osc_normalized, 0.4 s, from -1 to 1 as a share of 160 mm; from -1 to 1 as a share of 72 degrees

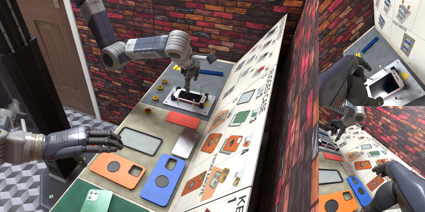R 436 -226 143, 40 36 -85, 63 56 53, 96, tips 15 -12 123, 21 106 124, 4 106 125, -13 107 122, -28 104 102. L 533 218 91, 1 -2 -100, -1 -100 2, 46, tips 15 -5 122, 15 -89 123, 6 -44 74, -10 -41 66, -21 -39 59. Base. Camera 755 -508 635, -34 67 -66, 91 42 -3

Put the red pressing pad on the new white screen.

[0.000, 0.000, 0.000, 0.000, 0.000, 0.000, -1.00, 0.000, 0.000, 0.000, 0.000, 0.000, 0.000, 0.000, 0.000, 0.000, 0.000, 0.000, 0.000, 0.000, 0.000, 0.000, 0.021, -0.213, 0.116, -0.015, -0.153, 0.000, 0.21, -0.002, -0.041, -0.057, -0.003, 0.036, -0.053, 0.000, 0.000, 0.000, 0.000, 0.000, 0.000, 0.000, 0.000, 0.000, 0.000, 0.000, 0.000]
